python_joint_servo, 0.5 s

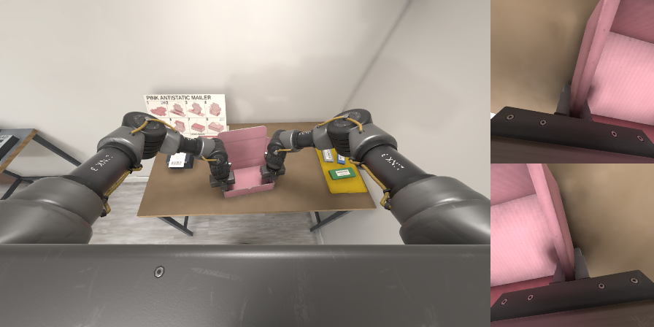R joints 73 8 -124 70 -51 -5 -35, 507 -128 19, 0 0 -100, 20 -98 1, 10. L joints 71 7 -123 78 -52 -12 -5, 461 106 16, 0 1 -100, 20 -98 -1, 9. Torso joints 899. Base. Head 0 57. Camera 115 0 781, 54 0 -84, 0 -100 0
right.servo_j([1.266, 0.133, -2.167, 1.222, -0.884, -0.087, -0.618])
right.gripper.move(0.010)
left.servo_j([1.243, 0.122, -2.155, 1.365, -0.910, -0.203, -0.096])
left.gripper.move(0.009)
torso.move(0.899)
base.move(0.000, 0.000, 0.000)
head.move(0.001, 1.001)

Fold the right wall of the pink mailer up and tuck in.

right.servo_j([1.257, 0.126, -2.170, 1.200, -0.881, -0.077, -0.627])
right.gripper.move(0.019)
left.servo_j([1.241, 0.124, -2.157, 1.364, -0.907, -0.206, -0.098])
left.gripper.move(0.019)
torso.move(0.898)
base.move(0.000, 0.000, 0.001)
